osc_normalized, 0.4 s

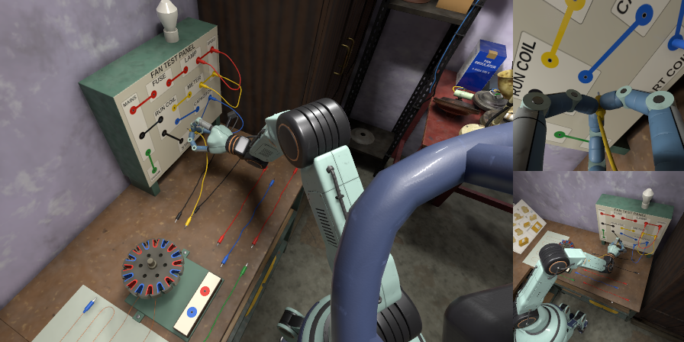R 620 -295 205, 99 -2 -13, -13 -2 -99, 6, tips 0 -9 130, 11 4 133, -10 3 133. Base. Camera 140 236 852, 26 -58 -77, -88 -46 5

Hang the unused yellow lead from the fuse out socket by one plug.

[-0.018, -0.001, 0.639, -0.139, 0.038, 0.000, 1.00, 0.000, 0.000, 0.000, 0.000, 0.000, 0.000, 0.000, 0.000, 0.000, 0.000, 0.000, 0.000]
